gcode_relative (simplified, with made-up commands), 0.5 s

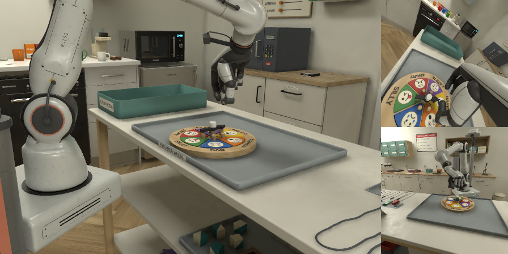R 486 -275 139, 0 0 -100, 75 66 0, 22, tips 24 36 155, 24 97 156, 9 62 105, -14 57 93, -30 55 84. Base. Camera -505 -677 366, 85 44 -28, 46 -89 1

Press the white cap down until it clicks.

G91 G1 X25.9 Y-29.9 Z27.3 A0.0 B0.0 C0.0 S21.9
M100 (little) 0.1 0.3 0.9
